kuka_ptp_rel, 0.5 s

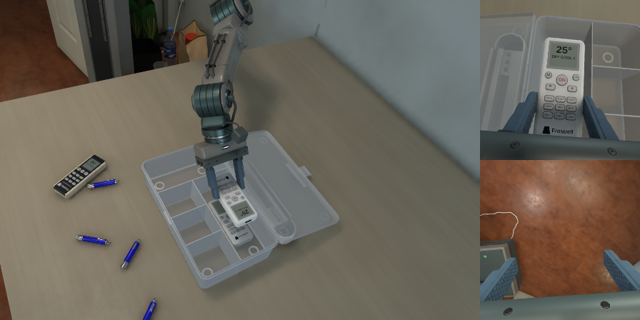R joints -43 122 70 134 -59 -20, 527 -709 1084, 0 0 -100, 0 -100 0, 110. L joints 7 46 81 24 -65 -137, 564 668 862, 39 38 -84, 71 -71 0, 56. Torso joints 827. Camera 1099 731 1566, -67 -6 -74, -25 96 14

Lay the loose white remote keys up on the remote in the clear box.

L: PTP_REL {A1 0.71, A2 -2.85, A3 -3.74, A4 -2.30, A5 2.99, A6 -1.35}
L: GRIP(42.0)
